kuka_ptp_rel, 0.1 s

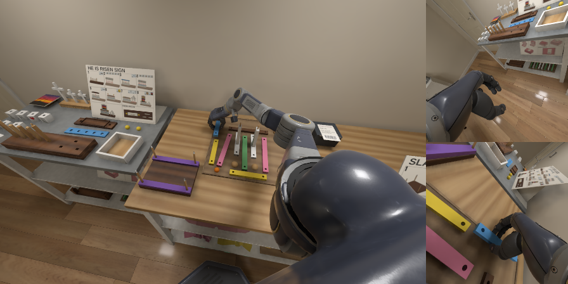R joints 50 75 -84 32 111 -60 -80, 635 -439 42, 12 -11 -99, 68 74 0, 19, tips 15 30 124, 24 63 125, 6 63 125, -10 40 61, -21 40 55. L joints 87 57 -49 118 59 -102 13, 386 409 221, 0 0 -100, -99 -17 0, 32, tips 15 -23 124, 23 -70 125, 7 -70 125, -10 -40 66, -22 -39 59. Torso joints 577. Base. Head -34 46. Camera 100 -46 619, 57 -39 -72, -56 -83 0

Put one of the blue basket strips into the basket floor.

R: PTP_REL {A1 1.45, A2 0.64, A3 -1.81, A4 6.72, A5 -1.81, A6 2.13, A7 5.97}
R: GRIP(4.2)
R: SET_little({little_x -0.2, little_y 0.1, little_z -1.2})
L: PTP_REL {A1 -0.08, A2 0.09, A3 0.04, A4 -0.06, A5 0.04, A6 -0.03, A7 0.05}
L: GRIP(32.2)
